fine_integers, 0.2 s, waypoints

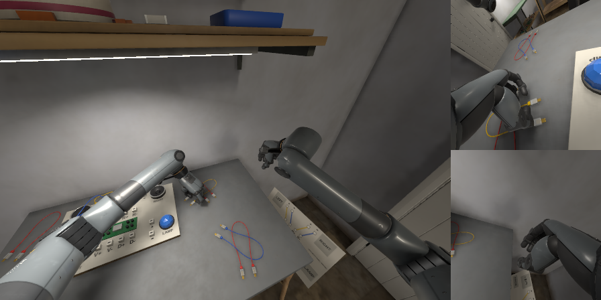R 592 -150 1083, 13 17 -98, 99 0 13, 22, tips 17 27 124, 25 66 125, 6 66 124, -13 40 66. L 567 143 877, 2 0 -100, 40 92 0, 12, tips 17 -26 107, 26 -66 109, 6 -44 75, -13 -41 67. Base. Head 0 36. Camera 138 0 1473, 81 0 -59, 0 -100 0
59174,-15034,108287,-21765,-22068,-3303,2235,1654,2729,12371,2528,6637,12458,560,6591,12414,-1312,4033,6644,56725,14339,87661,6317,30617,-8,1182,1680,-2648,10731,2571,-6602,10850,560,-4357,7457,-1312,-4054,6706,0,0,0,17,6287

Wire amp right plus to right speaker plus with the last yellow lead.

59170,-15026,108295,-21765,-22069,-3304,2286,1632,2697,12375,2574,6710,12482,560,6597,12411,-1331,4031,6655,56441,14437,87244,6327,30611,-10,1140,1668,-2641,10731,2563,-6619,10858,560,-4356,7445,-1314,-4055,6717,1,0,2,22,6292
